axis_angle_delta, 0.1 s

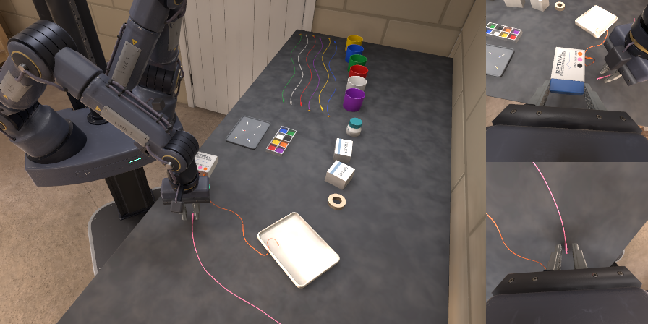R 444 150 28, 0 0 -100, -36 -93 0, 20. L 305 178 99, 48 52 -71, 74 -68 0, 65. Camera 962 63 728, -64 29 -71, 42 91 0

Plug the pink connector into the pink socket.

right position: 0.1 0.0 -1.4
left position: 0.0 0.0 0.0; rotation: 0.63 -0.76 0.15 0.1; gripper: 5.5
